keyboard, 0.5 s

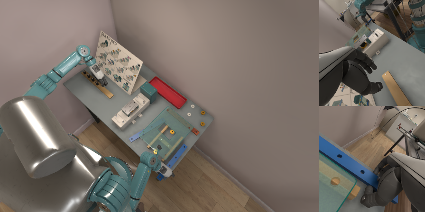R 120 1125 125, 11 98 14, 76 1 -65, 19, tips 16 22 105, 17 69 106, 6 44 71. L -312 985 644, 0 100 0, -75 0 66, 34, tips 15 -22 124, 24 -72 125, 6 -72 125. Base. Camera 1120, 6 90 44, 100 -7 0

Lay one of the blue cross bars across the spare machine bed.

R> x19 thumb 2 15 -6 index 3 -13 -6 middle 0 0 -5
